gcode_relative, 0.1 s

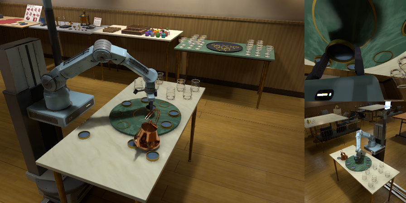R 599 231 81, 0 0 -100, -50 87 0, 66. Base. Camera 1137 -1025 827, -34 81 -47, 92 39 0

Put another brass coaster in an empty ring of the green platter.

G91 G1 X3.7 Y22.5 Z-2.2 A0.0 B0.0 C0.0 S60.3
